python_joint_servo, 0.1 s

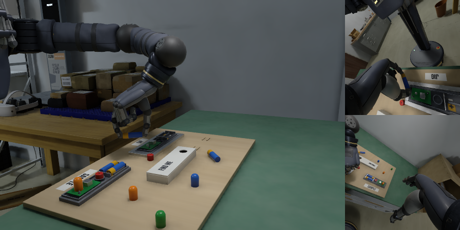R joints 113 32 -79 120 -99 99 -94, 446 -63 296, 0 0 -100, 100 0 0, 96, tips 15 -12 123, 21 106 124, 4 106 125, -13 107 122, -28 104 102. L joints 87 39 -94 73 125 -93 -105, 516 202 68, 0 0 -100, 75 66 1, 29, tips 15 -16 124, 15 -76 125, 7 -44 63, -10 -41 57, -21 -41 52. Torso joints 667. Camera 999 -323 286, -55 80 -24, 83 56 -3
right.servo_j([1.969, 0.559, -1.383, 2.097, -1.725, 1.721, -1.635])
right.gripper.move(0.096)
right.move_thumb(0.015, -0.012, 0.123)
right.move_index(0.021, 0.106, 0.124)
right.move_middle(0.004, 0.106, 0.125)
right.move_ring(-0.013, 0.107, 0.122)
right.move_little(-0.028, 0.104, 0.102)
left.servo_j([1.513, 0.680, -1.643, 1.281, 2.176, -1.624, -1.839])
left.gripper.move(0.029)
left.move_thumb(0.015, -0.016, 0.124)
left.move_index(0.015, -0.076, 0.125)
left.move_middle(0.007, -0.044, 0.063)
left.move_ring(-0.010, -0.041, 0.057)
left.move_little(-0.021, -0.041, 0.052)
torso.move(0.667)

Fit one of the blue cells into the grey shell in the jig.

right.servo_j([1.961, 0.561, -1.390, 2.108, -1.736, 1.717, -1.626])
left.servo_j([1.482, 0.803, -1.613, 1.311, 2.179, -1.521, -1.706])
left.gripper.move(0.013)
left.move_thumb(0.016, -0.034, 0.121)
left.move_index(0.017, -0.058, 0.122)
left.move_middle(0.007, -0.045, 0.063)
left.move_ring(-0.010, -0.042, 0.056)
torso.move(0.673)
